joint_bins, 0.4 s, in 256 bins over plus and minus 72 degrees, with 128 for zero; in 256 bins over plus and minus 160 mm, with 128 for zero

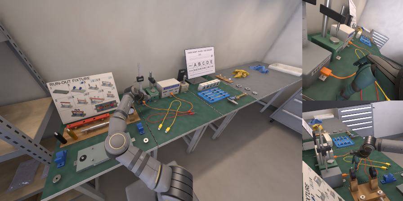R joints -47 73 -93 79 44 65 75, 590 -102 83, 32 -8 -94, -13 -99 4, 60, tips 13 -11 103, 13 86 105, 5 37 62. Torso joints 431. Base. Camera 18 123 594, 71 -33 -63, -42 -91 0

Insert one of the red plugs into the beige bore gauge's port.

128 128 128 128 128 128 128 189 128 128 128 128 128 128 128 128 128 128 123 104 128
